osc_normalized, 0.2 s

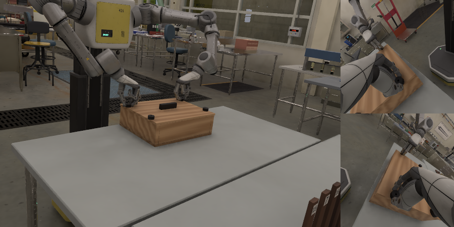R 543 -165 124, 0 3 -100, 21 98 2, 18, tips 16 33 134, 27 67 135, 6 67 135, -11 46 60. L 561 163 124, -1 -3 -100, 21 98 -3, 18, tips 16 -34 134, 25 -69 135, 5 -68 134, -11 -46 60. Base. Camera 1679 -981 529, -69 66 -30, 67 74 10

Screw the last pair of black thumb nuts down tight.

[0.000, 0.000, 0.000, 0.000, 0.000, 0.000, 0.89, -0.013, -0.188, 0.069, 0.030, 0.095, 0.032, 0.000, 0.094, 0.038, 0.000, 0.000, 0.000, 0.000, 0.000, 0.000, 0.000, 0.000, 0.000, 0.89, -0.013, 0.188, 0.069, 0.013, -0.106, 0.031, -0.011, -0.076, 0.032, 0.000, 0.000, 0.000, 0.000, 0.000, 0.000]
